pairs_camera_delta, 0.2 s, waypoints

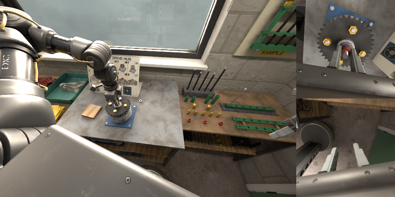R 478 130 355, 0 66 75, 98 -14 12, 39. L -184 22 587, 0 66 75, 0 -75 66, 22. Base. Head 22 49. Camera 603, 0 -66 -75

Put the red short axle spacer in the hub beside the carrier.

R: position x=+0 y=+1 z=-2 rotation rx=+0.1 ry=+0.0 rz=+0.0 | L: position x=+0 y=+0 z=-1 rotation rx=+0.2 ry=+0.1 rz=-0.1 grip=+10 | base forward=+0 left=+0 turn_left=+0.0
